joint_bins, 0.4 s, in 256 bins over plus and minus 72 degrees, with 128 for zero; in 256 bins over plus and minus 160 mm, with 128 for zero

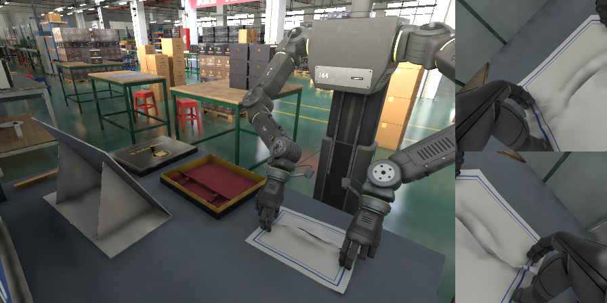R joints 47 7 -76 68 16 -57 59, 561 41 12, 0 0 -100, 98 20 0, 50, tips 12 8 105, 20 71 106, 6 71 105, -9 34 55, -18 32 50. L joints 70 48 -114 92 -159 42 -87, 531 246 12, 0 0 -100, -100 -5 0, 58, tips 12 -4 105, 20 -75 106, 5 -75 105, -8 -34 56, -17 -33 50. Torso joints 825. Base. Camera 1050 341 478, -66 -63 -41, -69 72 0

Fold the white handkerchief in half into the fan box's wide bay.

128 128 128 128 128 128 128 120 128 134 128 128 123 128 128 124 127 128 128 127 128 128 128 128 128 128 128 128 128 128 84 128 116 128 129 140 128 128 129 127 128 128 128 128 128 128 128 128 128 128
